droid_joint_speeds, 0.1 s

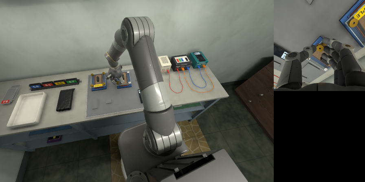R joints 4 46 13 97 -27 44 -21, 630 64 101, 0 0 -100, 89 46 0, 23, tips 0 -22 175, 30 17 177, 0 24 178, -30 19 177. Torso joints 859. Camera 5 131 894, 50 -20 -84, -36 -93 0

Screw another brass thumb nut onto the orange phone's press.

[0.32, 0.00, 0.16, 0.04, -0.18, 0.00, -0.79, 0.95, 0.000, 0.000, 0.000, 0.000, 0.000, 0.000, 0.000, 0.000, 0.000, 0.000, 0.000, 0.000, 0.000]
